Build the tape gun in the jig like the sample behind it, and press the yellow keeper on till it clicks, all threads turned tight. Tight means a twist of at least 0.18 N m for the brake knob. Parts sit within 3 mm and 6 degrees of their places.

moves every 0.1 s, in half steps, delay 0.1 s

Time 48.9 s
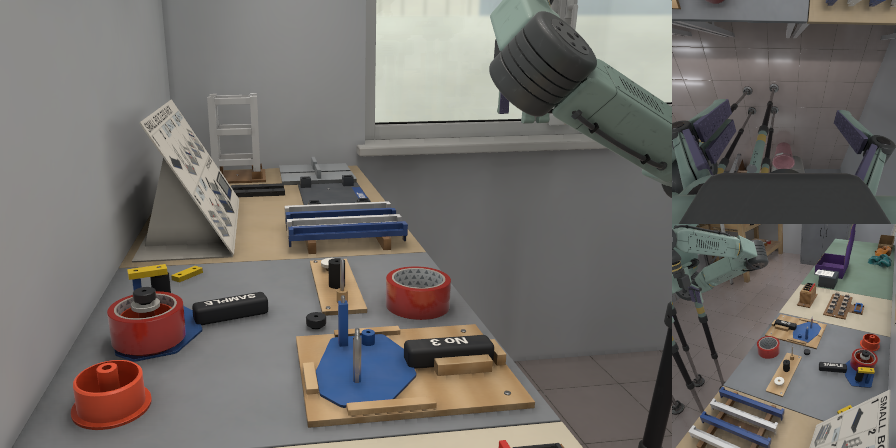C518 R582532514500600500486500599120e563506433

hold
B504501500
B514503500
B529505500
B544507500
B554509500
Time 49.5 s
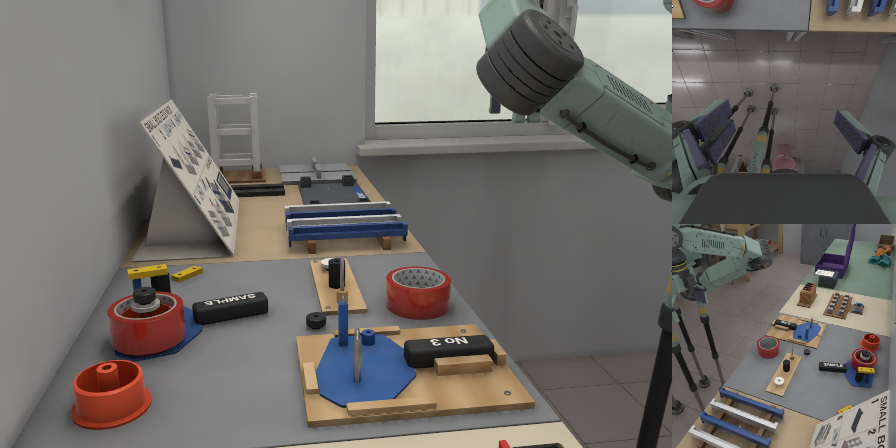C518 R572532511500600500486500599120e553506430

B560511500
B563512500
B561511500
B555510500
B547508500
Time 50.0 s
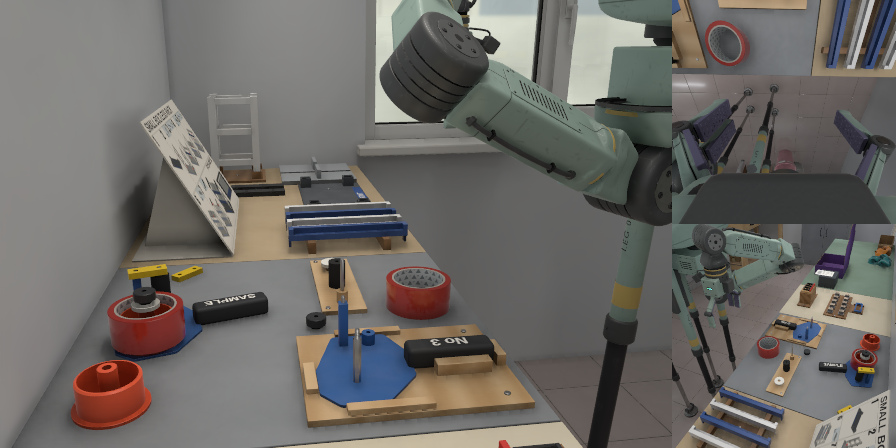C518 R539532501500600500486500599120e523506420

B535506500
B520503500
hold
hold
hold
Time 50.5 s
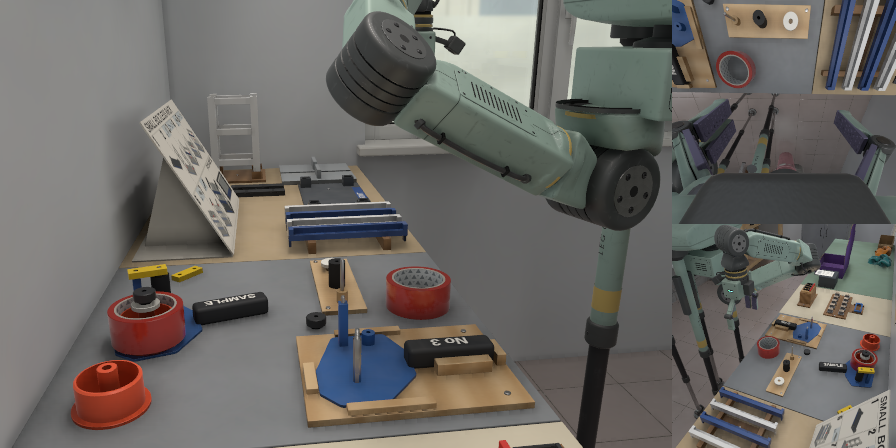C518 R533532499500600500486500599120e513506417

hold
hold
hold
hold
R485506485500500500475
R468514466
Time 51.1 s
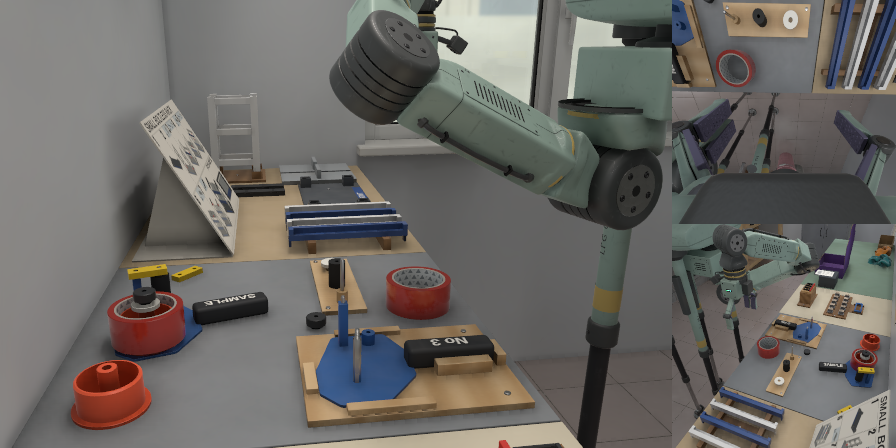C518 R532533498500600500486500599120e514507416

R447524443e521518429
R434530429e542506409
R428530423e546508409
R428532423e547512421
R425534421e546516427
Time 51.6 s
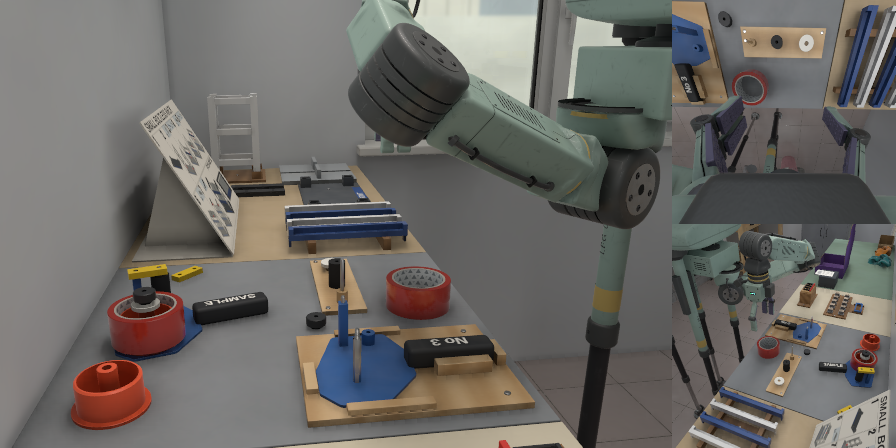C518 R518539483500600500486500599095e522511396

R426532420e551508434
R427530422e547504444
R425532421e538514453
R427532422e539504460
R427532422e535504467
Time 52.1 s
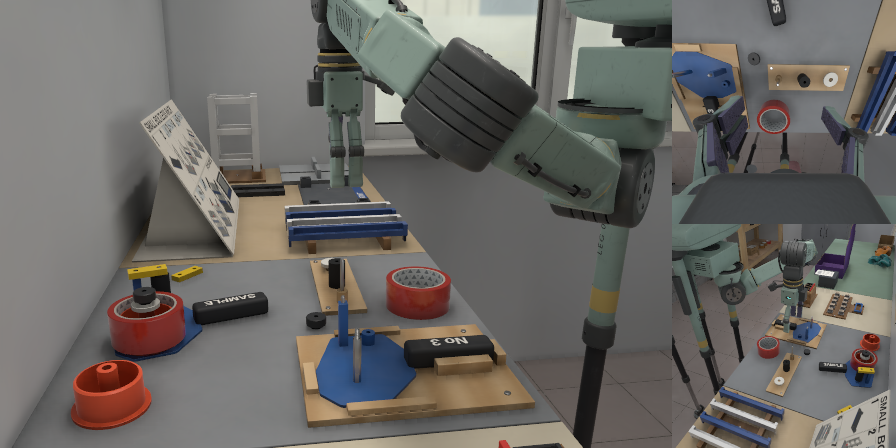C518 R497549460501600500487500599095e533514382

R427530422
R427532422
R426534424e514514483
R424534423e515496490
R426530424e508500493
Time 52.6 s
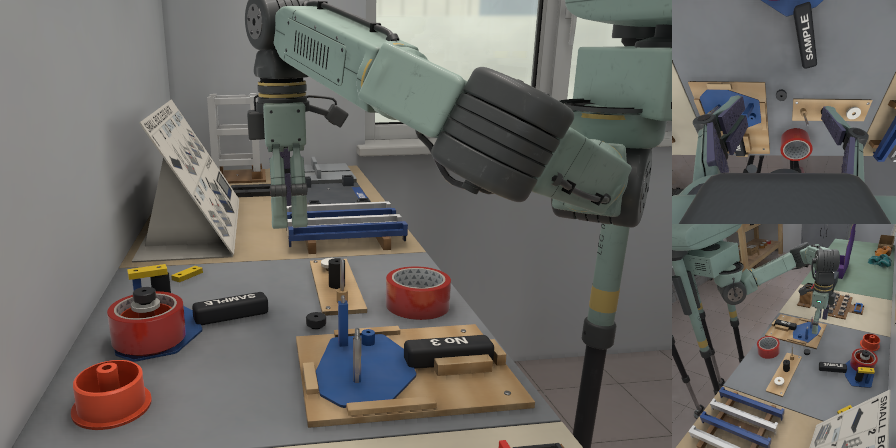C518 R480556442501600500486500599095e538517377

R425532421e498516495
R426532424e492524498
R427532425e487522502
R426532427e483522506
R426532424e478522511
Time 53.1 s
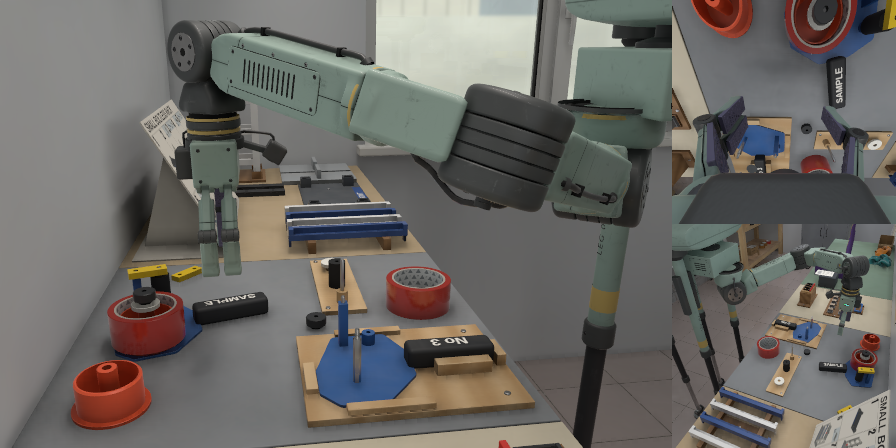C518 R461564422501600500486500599095e536523376

R425532426e472520517
R425532426e470522520
R425532428e465522526
R431532431e462518531
R445532446
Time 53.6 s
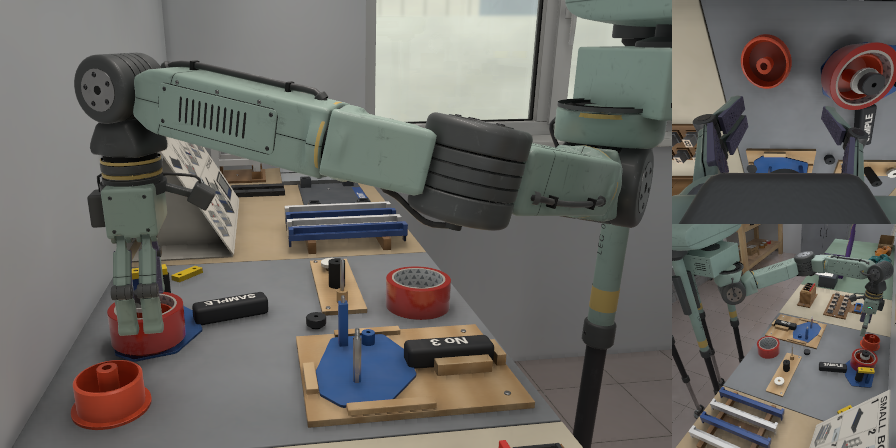C518 R442573402501600501486499599095e527528382

R463532468
R482526488
R494518499
R498508503
hold
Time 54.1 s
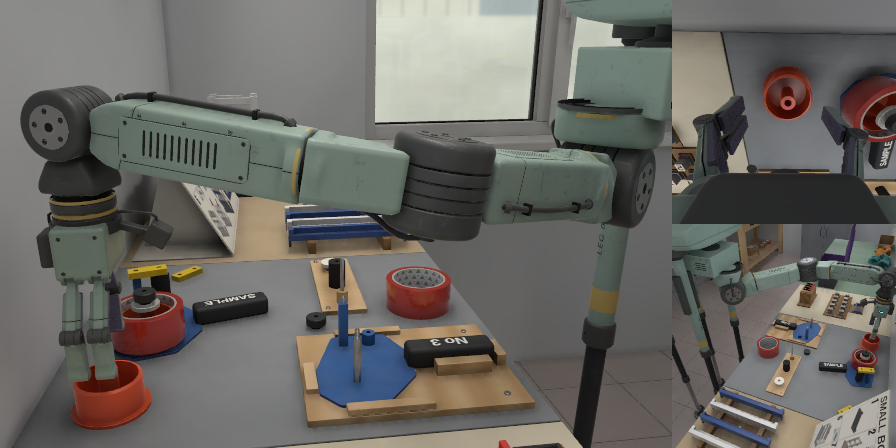C518 R436579396500600500486500599095e524531384

hold
hold
hold
R497516505
R493532508
R493546508
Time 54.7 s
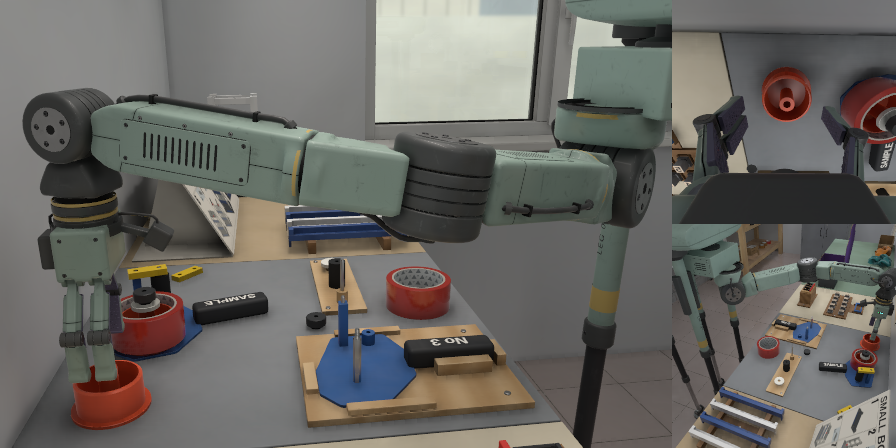C518 R435581397500600500486500599095e524533385

R498546503
R502540501e504516493
R501528498e506510494
R500516500e501506498
Re500500500
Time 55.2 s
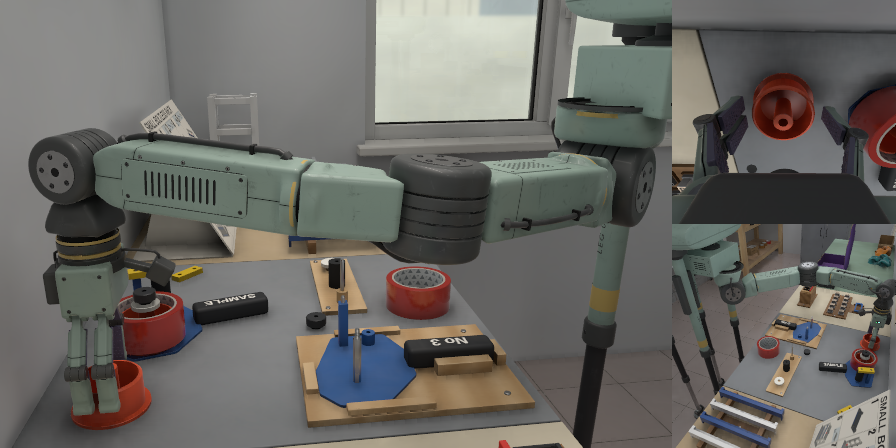C518 R435591397500600500486500599095e524537384

hold
R500498500499500502469
hold
R500500500500500500500
hold
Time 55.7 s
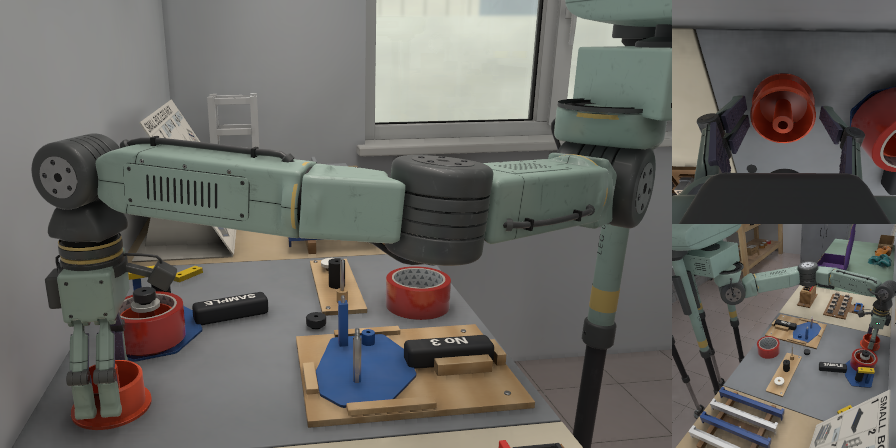C518 R435591397500600500486500599079e524536384

hold
hold
hold
hold
hold
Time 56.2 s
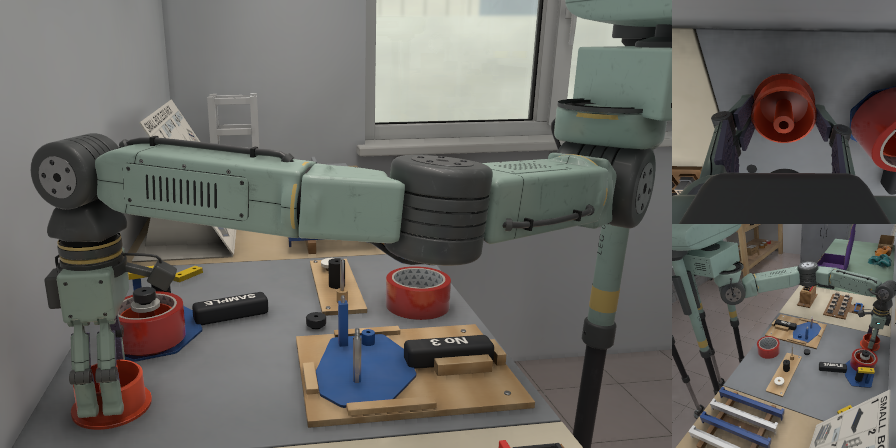C518 R435591397500600500486500599073e524536384

hold
R504478500
R513456501
R542442503
R574448507
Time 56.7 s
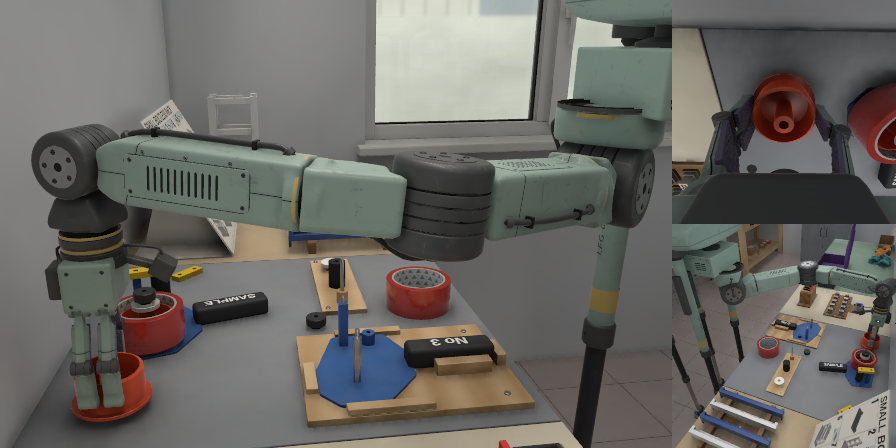C518 R438584398499600499486500599073e527533381

R598454509e578474438
R607460510e583476441
R610464511e581476449
R610466513e580482455
R612464512e582482461
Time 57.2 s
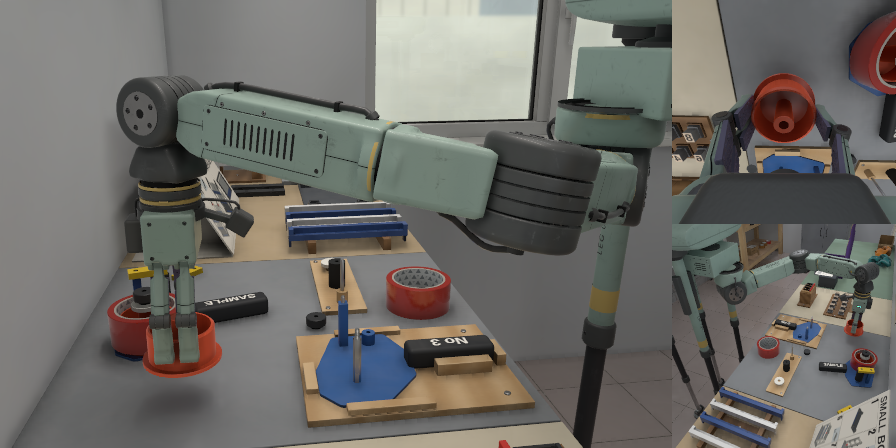C518 R462575400499600499486501599073e548528367

R610464511e581486465
R610466509e584490469
R613468511e593468477
R610476511e597454486
R606486511e594468488
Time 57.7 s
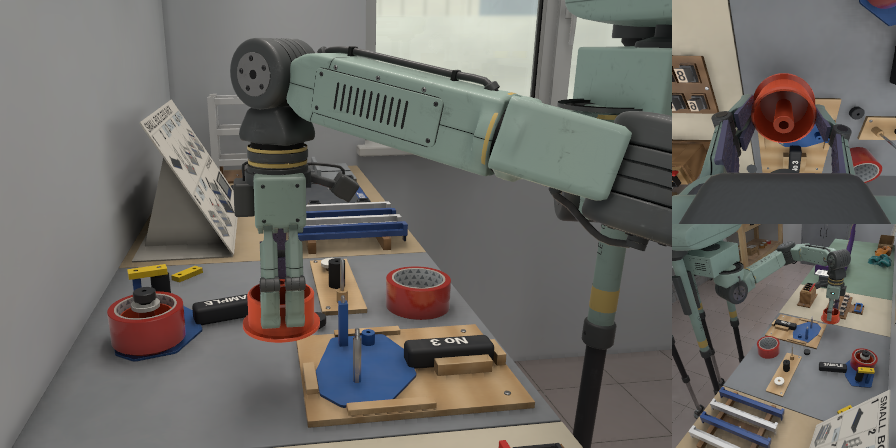C518 R490566403499600499486501599073e571521360

R585502508e573496488
R559514505e549510491
R528518504e524510495
R508516502
R500510500
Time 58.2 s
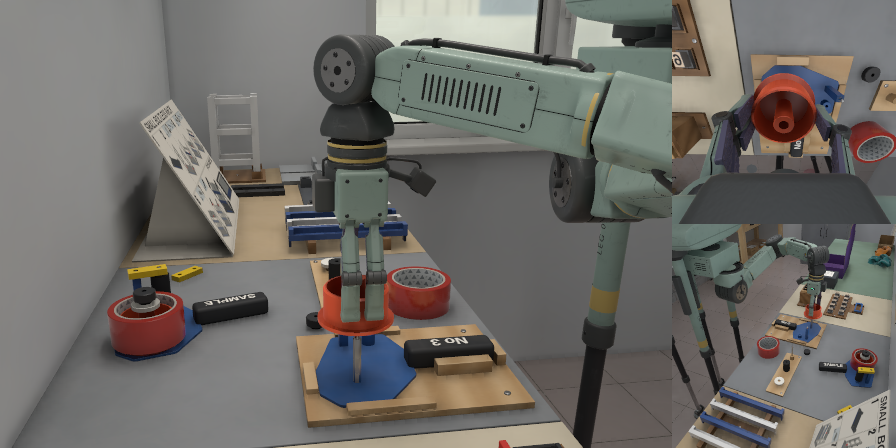C518 R506568404500600500486500599073e582521358

hold
hold
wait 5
R502502501
R502506501
R500510500
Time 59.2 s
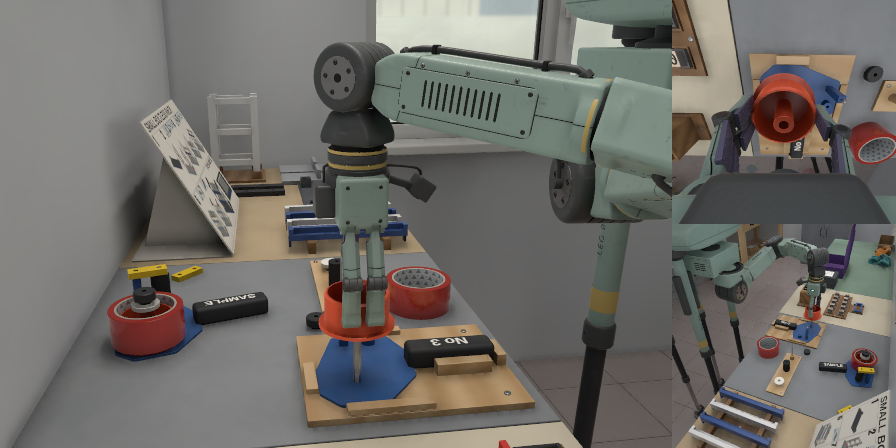C518 R506569404500600500486500599073e583522358

R500510500
R500510500
R500512500
R500512500
R500512500
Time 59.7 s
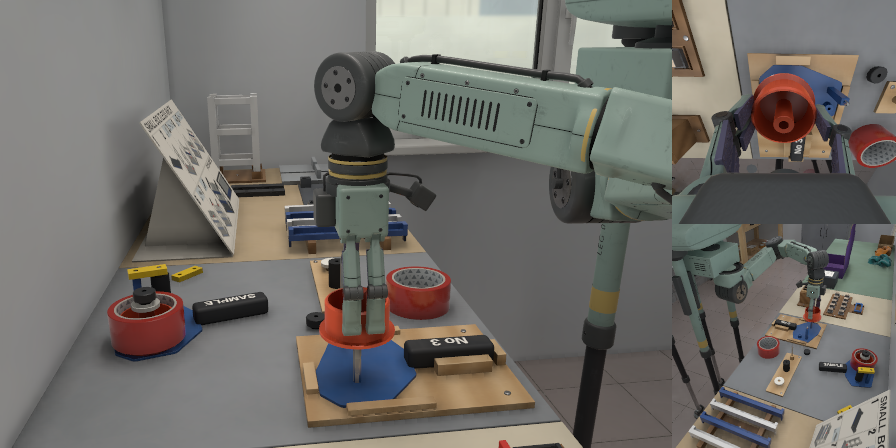C518 R506572404500600500486500599073e582523357

R500510500
R500510500
R502510501
R502512501
R500512500
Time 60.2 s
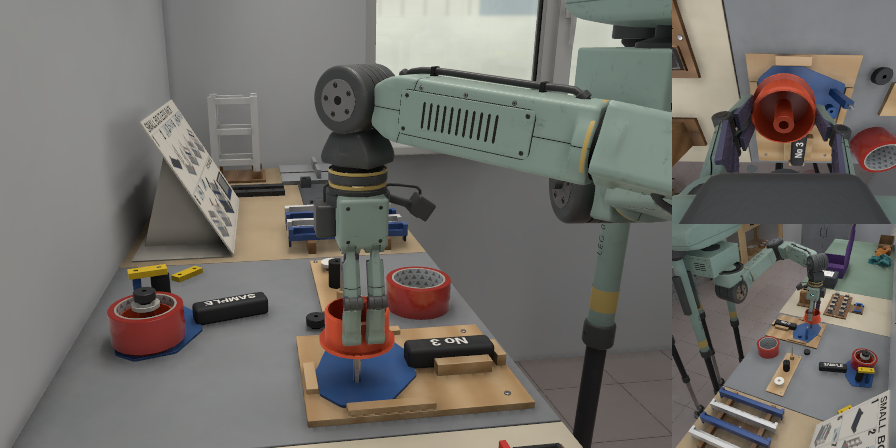C518 R506575404500600500486500599073e583525357

R500512500
R500510500
R500510500
R500510500
R500510500
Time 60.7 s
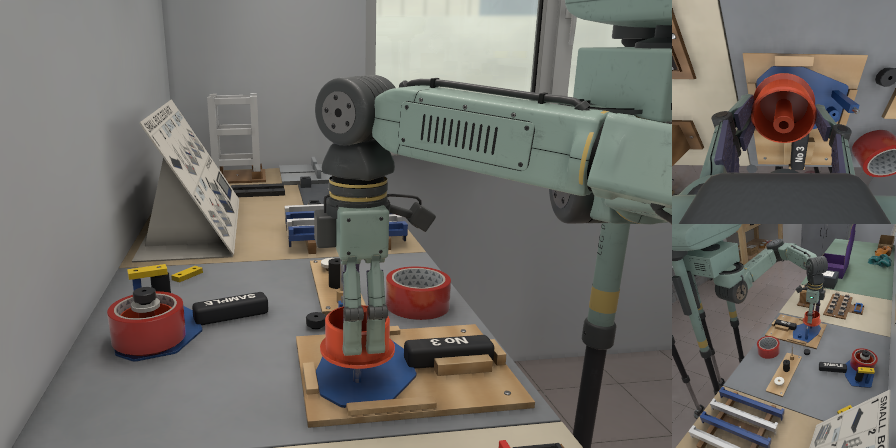C518 R506578404500600500486500599073e582527357

R500512500
R500512500e503500499
R500512500
R500510500
R500510500
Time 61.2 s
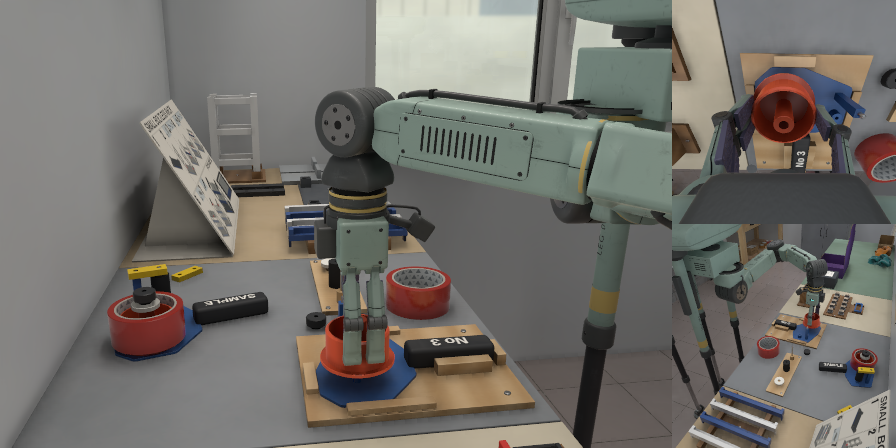C518 R506581404500600500486500599073e583527356

R500510500
R500510500
R500512500
R500510500
R500510500
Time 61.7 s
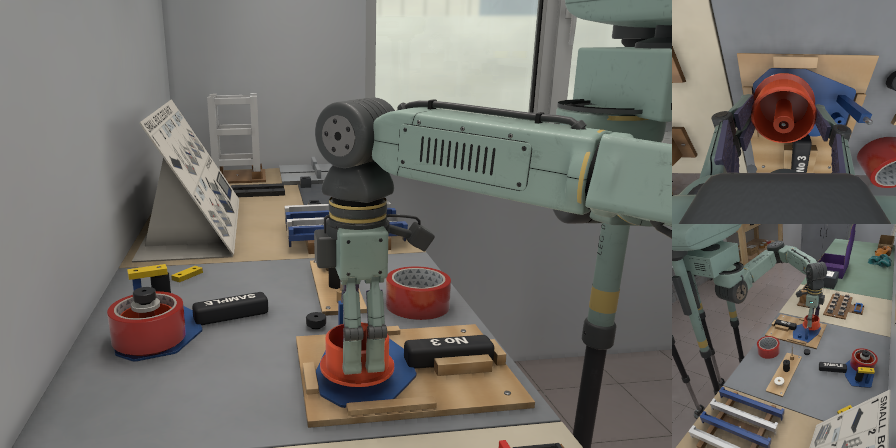C518 R506584404500600500486500599073e582529356

R500510500
R500512500
R500512500
R500512500
R500510500
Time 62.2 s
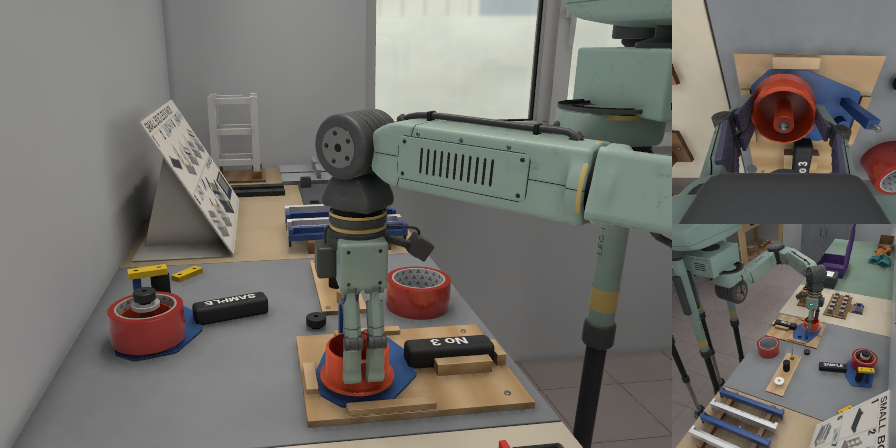C518 R506586404500600500486500599073e582531356

R500508500
hold
hold
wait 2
R500500500500500500513
hold
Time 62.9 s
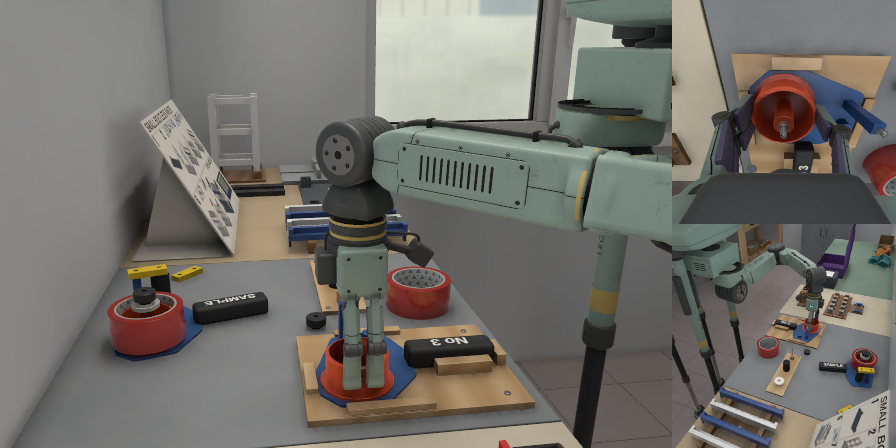C518 R506588404500600500486500599073e582531356

hold
hold
hold
hold
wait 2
R500484500
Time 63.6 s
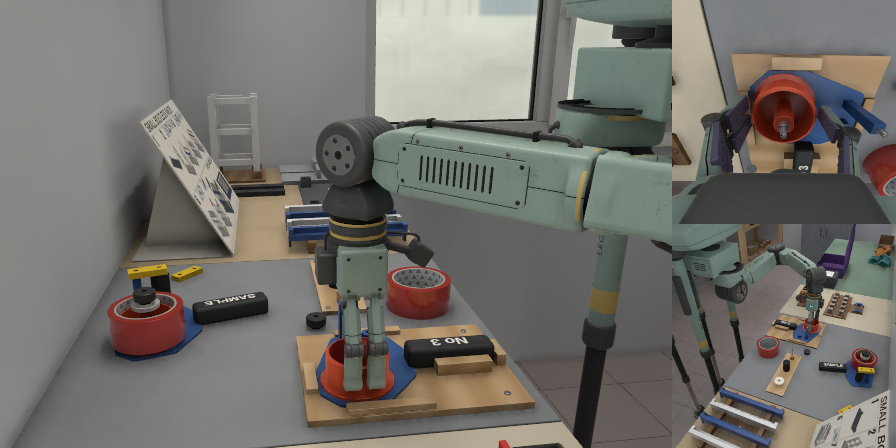C518 R506588404500600500486500599086e582531356

R500468500500500500534e501482503
R500450500e502470505
R500444500e502470505
R500434500e501468507
R500434500e499472506
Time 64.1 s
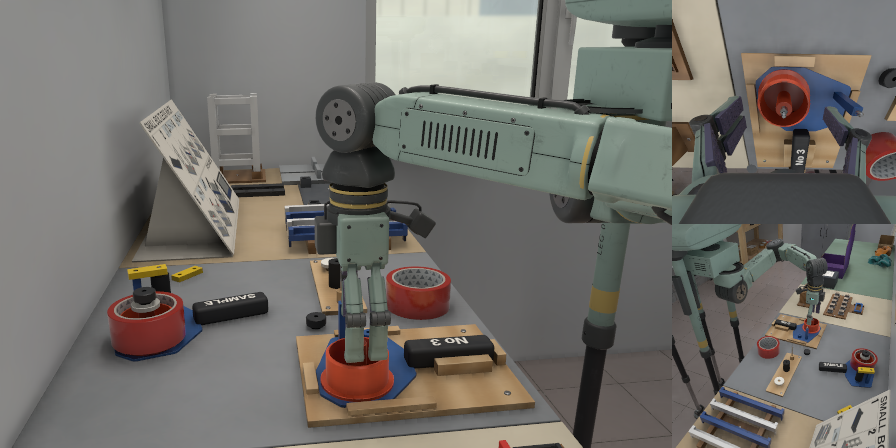C518 R506574404499600500486500599111e583525357

R500446500e499474506
R500464500
R500482500
hold
hold
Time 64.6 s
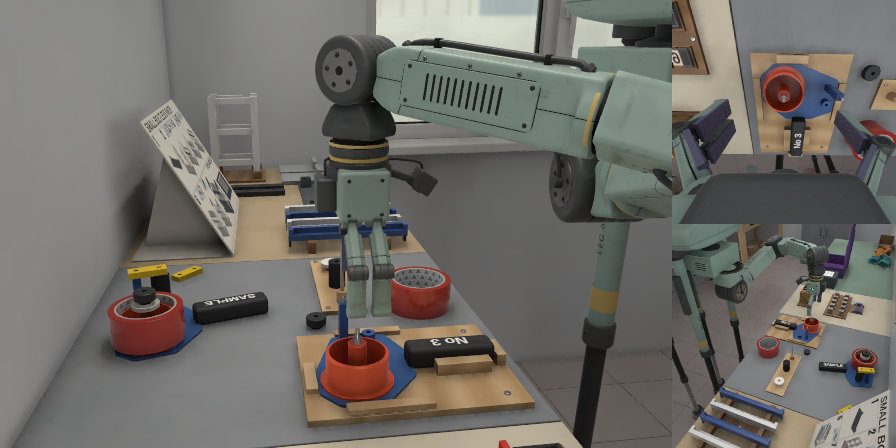C518 R506567404500600500486500599120e583521358

hold
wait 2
B498497500
B497491500
B495483500
B493476500
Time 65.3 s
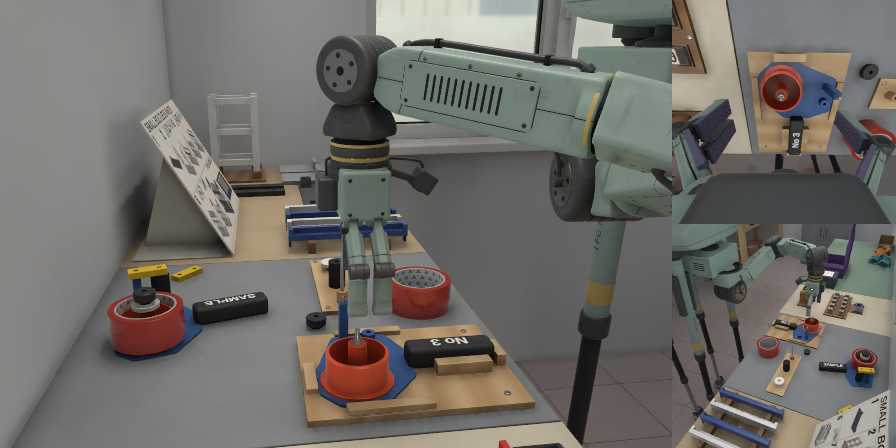C518 R507567409500600500486500599120e583521361

B491470501
B490466501
B489463501
B487460500
B487458500
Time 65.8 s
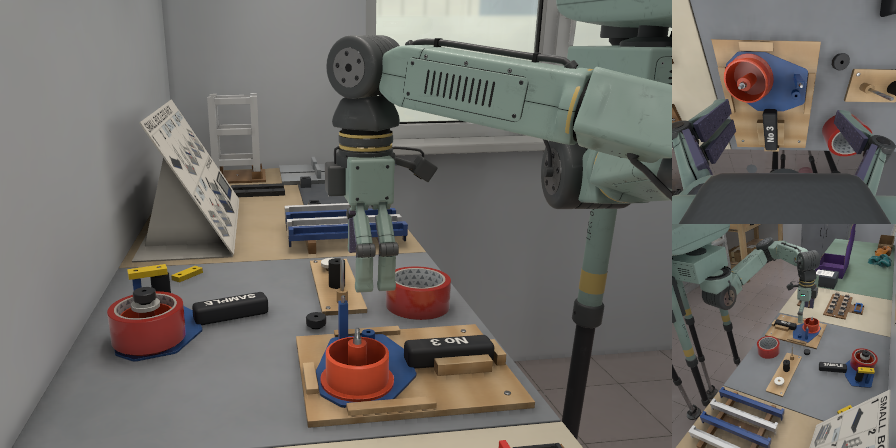C518 R510567428500600500486500599120e586521379

B487456500
B487457501
B487459501
B489463501
B490466500
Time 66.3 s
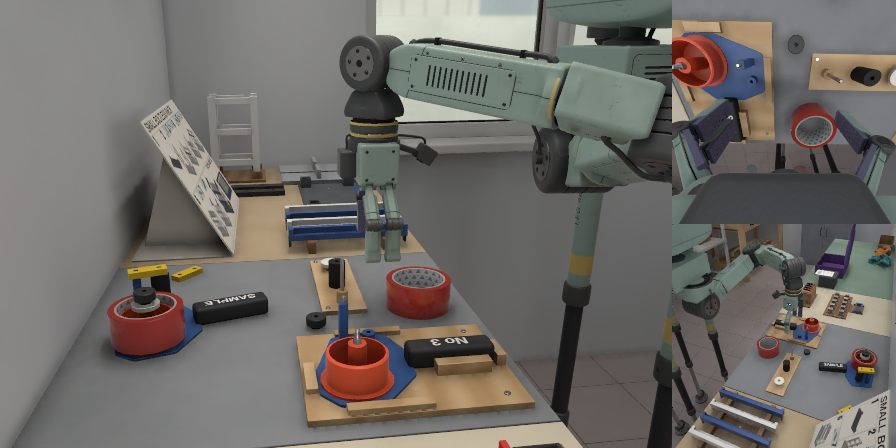C518 R514567447500600500486500599120e590521401

B492471500
B493477500
B495483501
B497491500
hold
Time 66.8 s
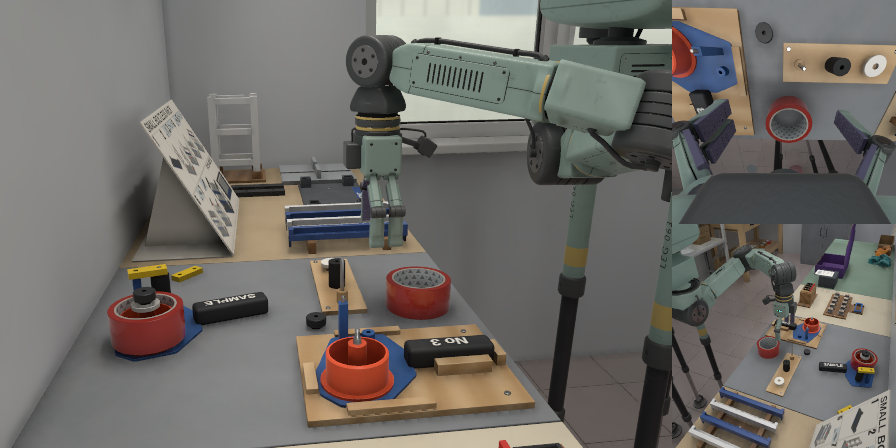C518 R515567459500600500486500599120e592521412

hold
hold
hold
hold
R518512505
R540526511
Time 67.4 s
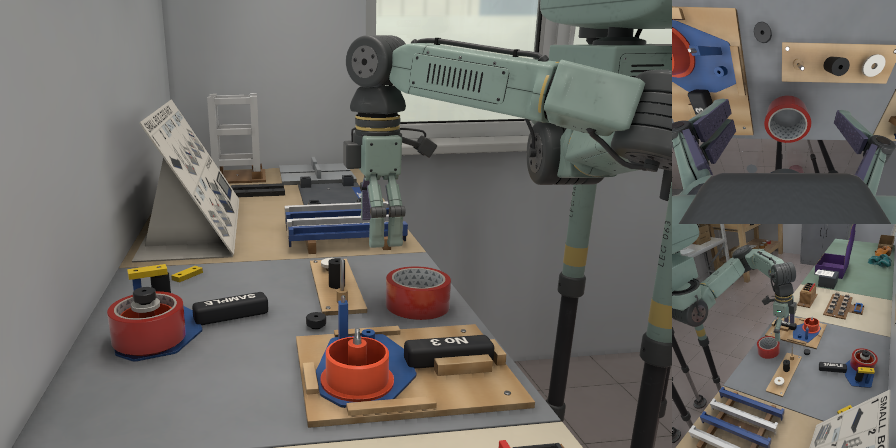C518 R516568459500600500486500599120e592521412

R566542517
R578550521e563524494
R565550518
R543544513
R518532505
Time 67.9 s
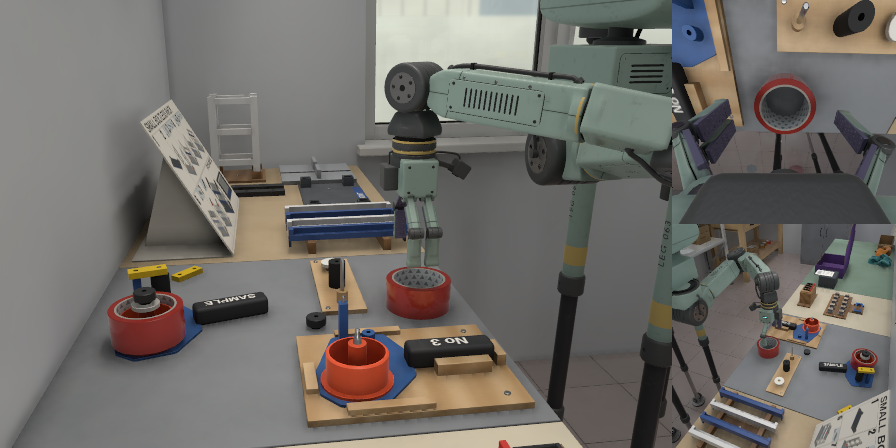C518 R531579463499600499486500599120e605527411

R506522501501502498500
hold
hold
hold
hold
hold
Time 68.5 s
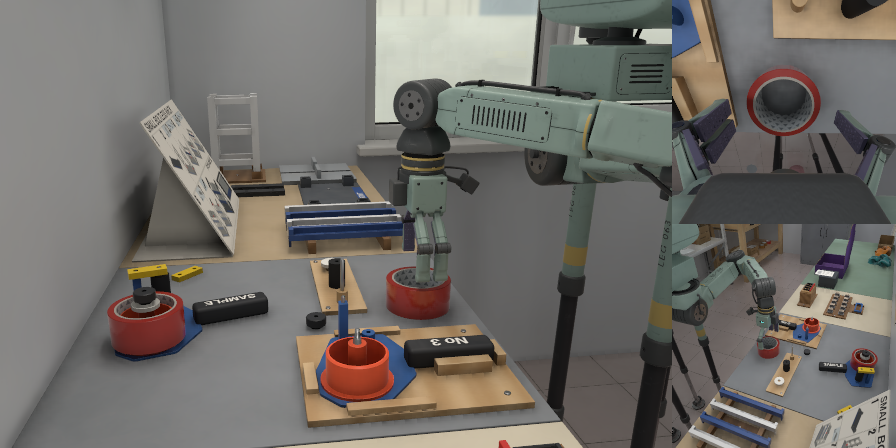C518 R532582463500600500487500599120e605529410

R500514500
R500526500
R500536500
R498534499
R500530500500498500500
R500522500
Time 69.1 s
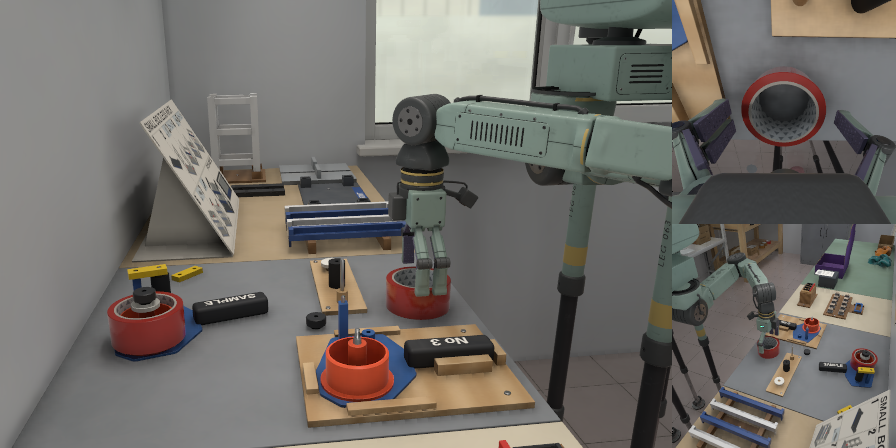C518 R532590463500600500486500599120e605533410

R500512500
hold
hold
R500500500500500500469
hold
hold
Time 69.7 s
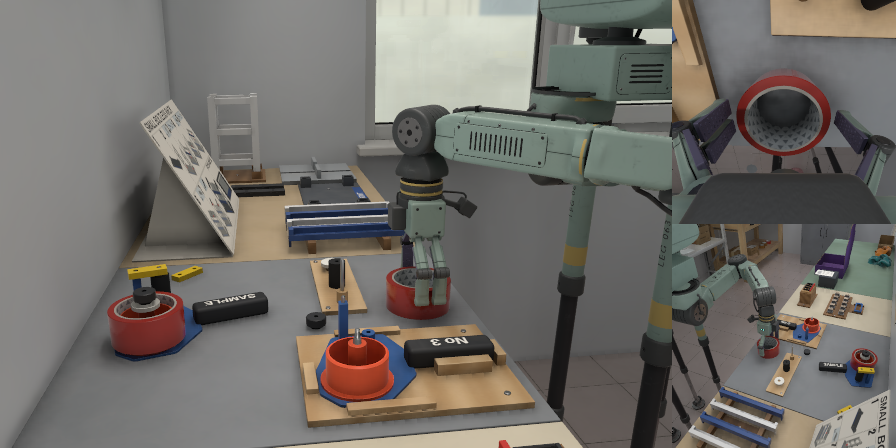C518 R532591463500600500486500599119e605534410

hold
hold
hold
hold
hold
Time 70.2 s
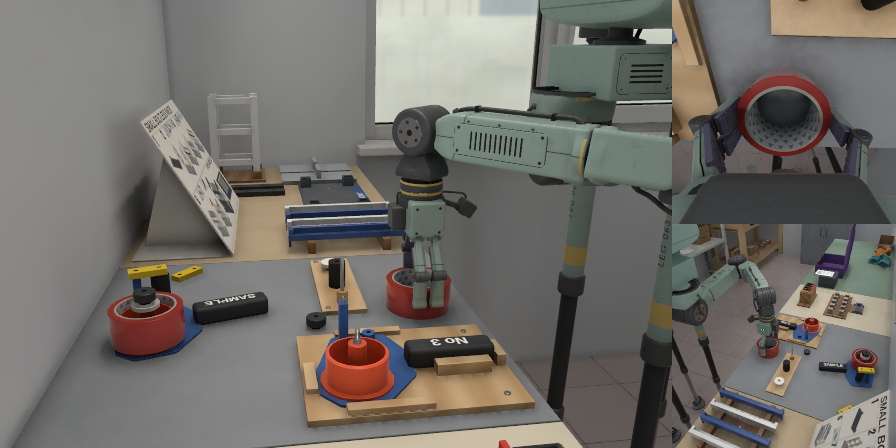C518 R532591463500600500486500599099e605534410

hold
hold
hold
hold
R499480497e503484502
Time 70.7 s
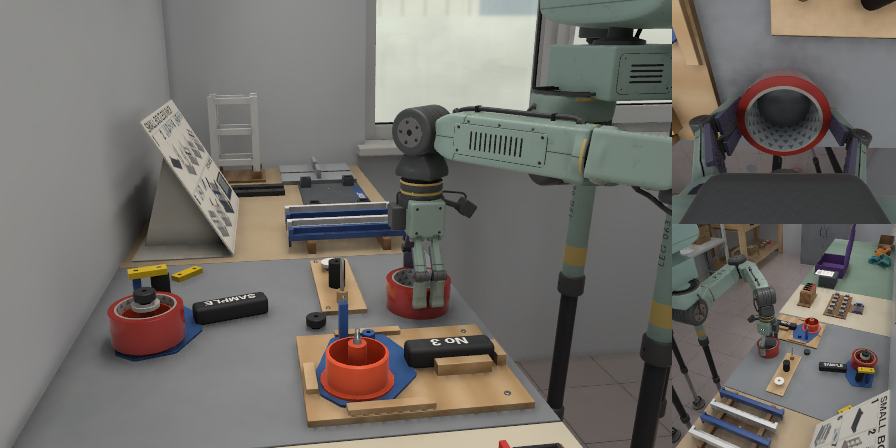C518 R532591463500600500486500599098e605534410

R496460491e504474505
R487444470
R476440448
R468440427
R465446419
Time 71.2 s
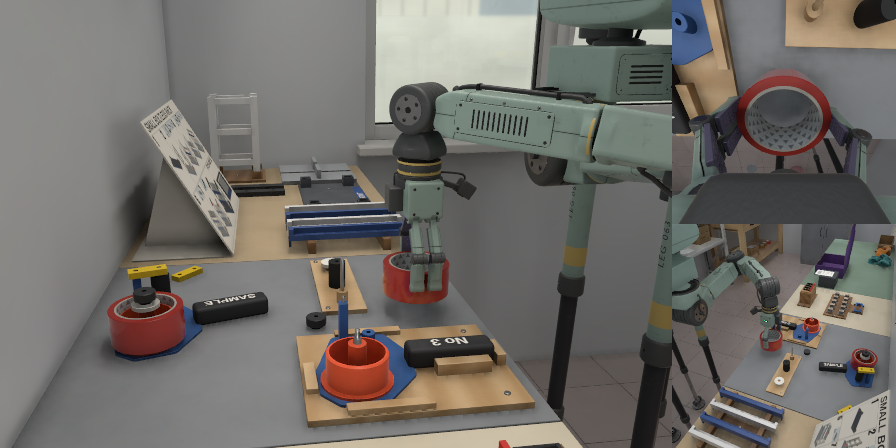C518 R528578453500600500486500599098e607529411

R463450415e496484503
R460452411e491476504
R460460411e492454509
R458466408e488458509
R457476405e476476505
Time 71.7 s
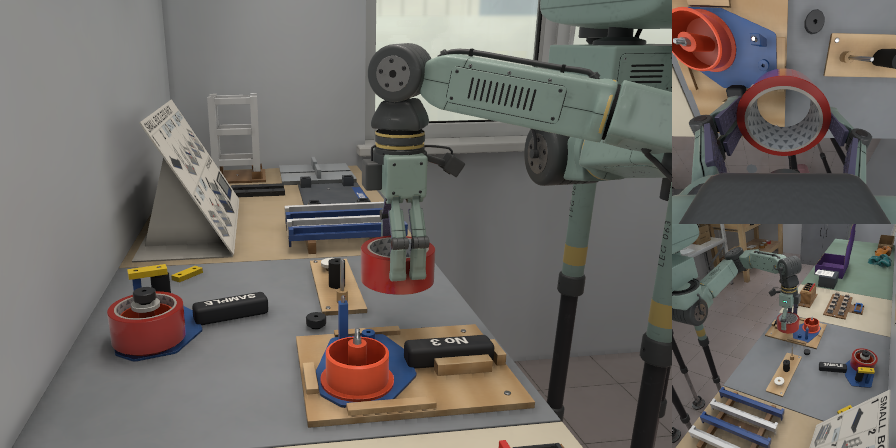C518 R519568433501600501486499599098e605522412

R456488402e470496500
R456496402e464502498
R457502405e463510497
R466522426e470516497
R476540448e480520495
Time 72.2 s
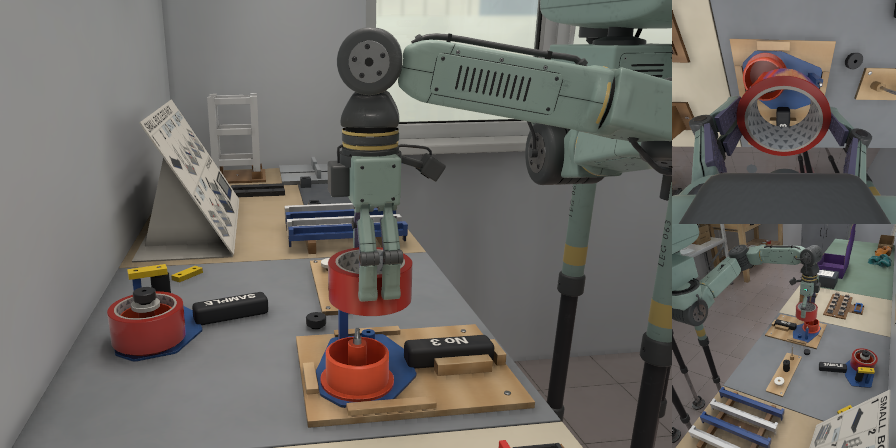C518 R508565409500600501486499599098e596523412

R489548475e496522495
R495546493
R500534500
R500520500
R500508500
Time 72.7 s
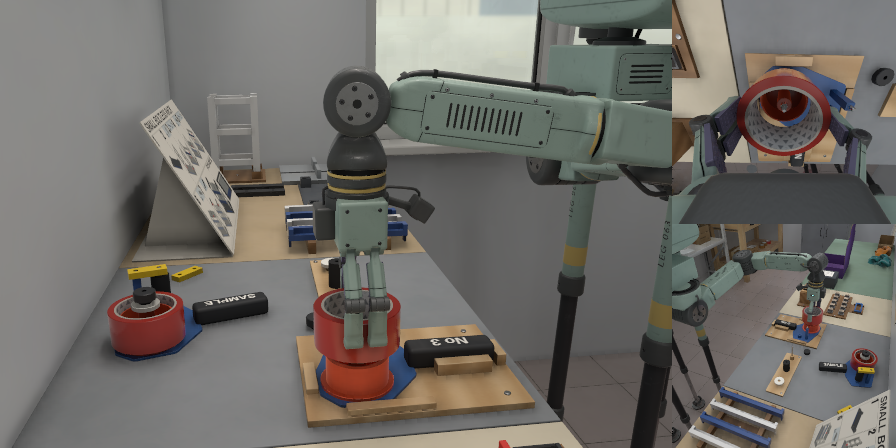C518 R506576404500600500486500599098e595528411

hold
R499500502
hold
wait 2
R500510500
R502520501
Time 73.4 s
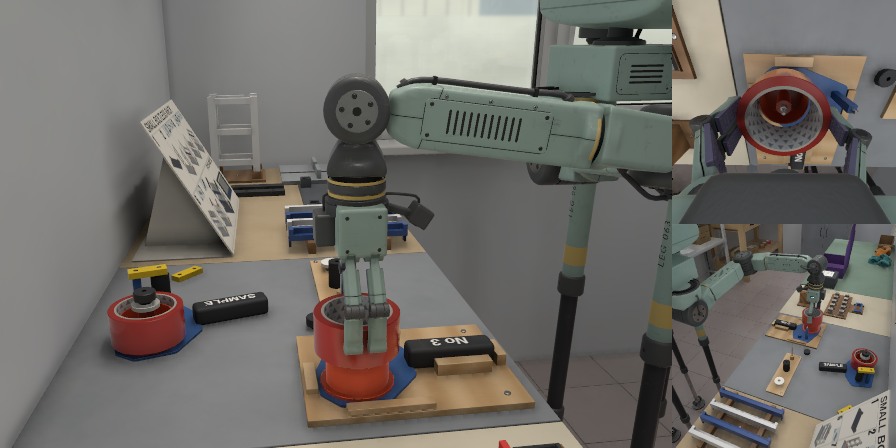C518 R506577404500600500486500599098e595528410

R502528501
R500530500
R499530502
R500528500e501510498
R500522500e503504499
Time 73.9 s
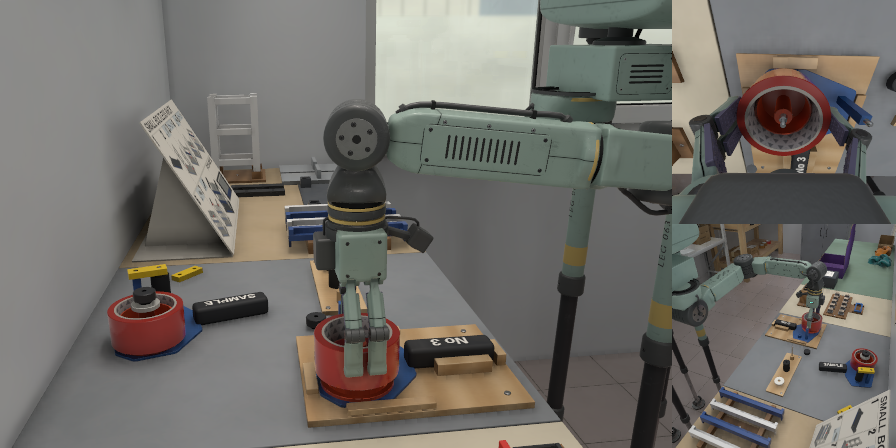C518 R506585404500600500486500599098e596532410

R500516500
hold
R500502500
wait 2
R500502500500500500513
hold
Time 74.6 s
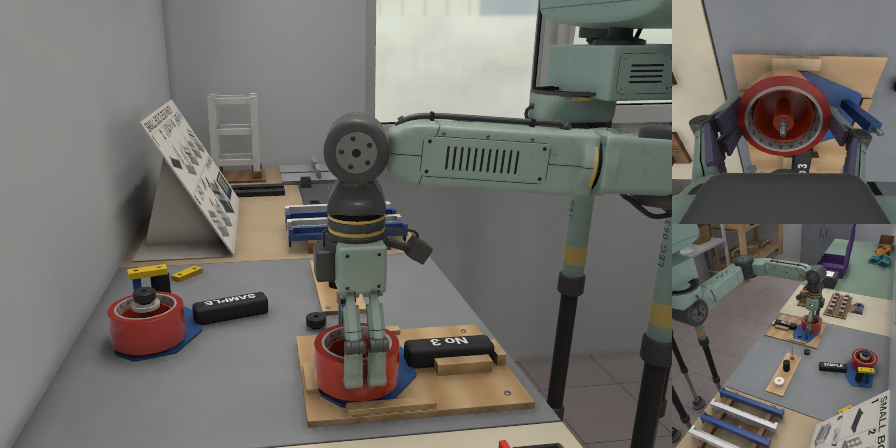C518 R506587405500600500486500599099e596533410

hold
hold
hold
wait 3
R500478500
R500454500500500500460
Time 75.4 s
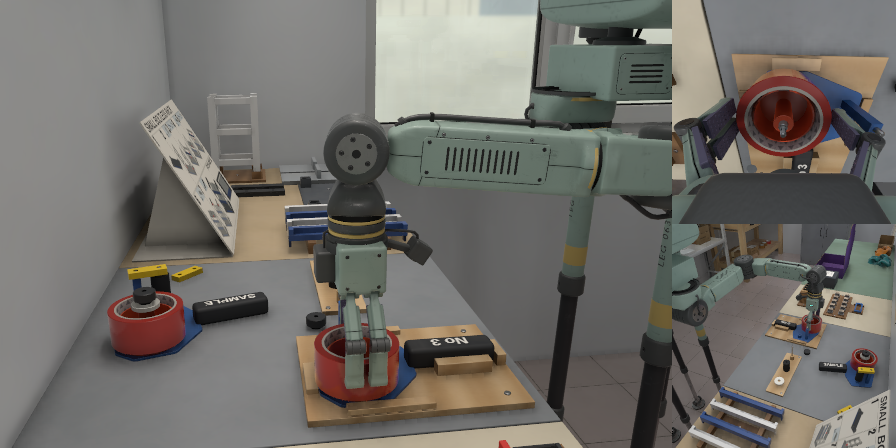C518 R506587405500600500486500599112e596533410

R500432500500500500460
R501426507500500500460e493460508
R498436536500500500460e495460509
R494454568500500500460e489468508
R490476595500502500462e488480505
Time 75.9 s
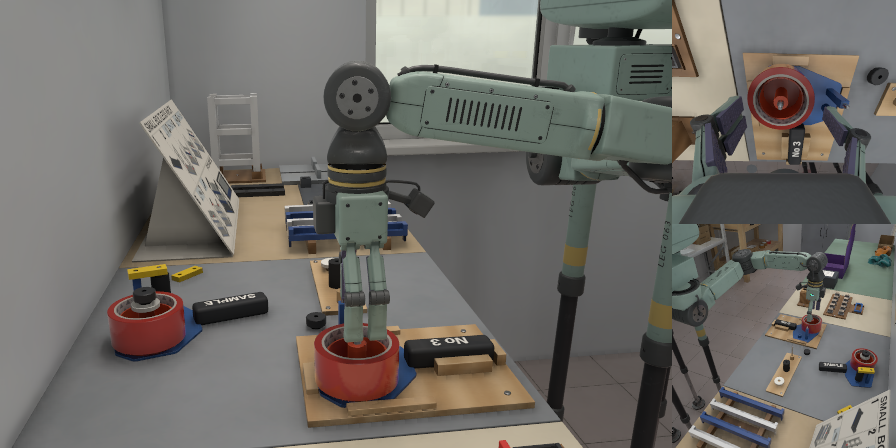C518 R506571409500600500486500599089e595524411

R490492609e482488504
R490500616e476488505
R490500616e471486507
R490500616e464488507
R491502619e456486510
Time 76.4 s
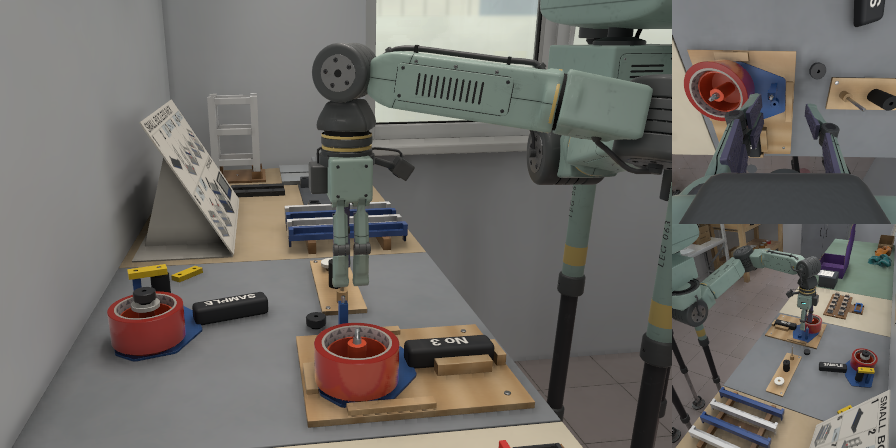C518 R503569437500600499486501599055e588520413

R491502619e449484513
R488502619e443484516
R489504618e438484520
R490504616e433484525
R491508619e428484531
